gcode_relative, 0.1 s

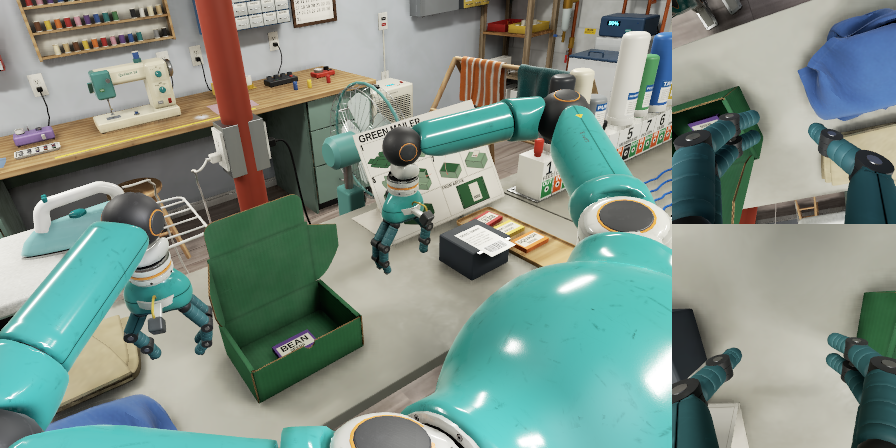R 462 -232 124, -1 2 -100, 18 98 2, 88, tips 0 -53 145, 12 52 147, -12 52 147. L 523 233 173, 10 -3 -99, 50 87 2, 50, tips 0 34 146, 12 -33 146, -12 -32 146. Base. Camera -72 392 674, 66 -56 -49, -68 -73 -9

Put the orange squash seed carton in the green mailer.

T1 G91 G1 X-5.2 Y-20.8 Z0.9 A0.2 B-0.1 C0.0 S87.8
T2 G91 G1 X0.0 Y0.0 Z0.0 A0.0 B0.0 C0.0 S50.1
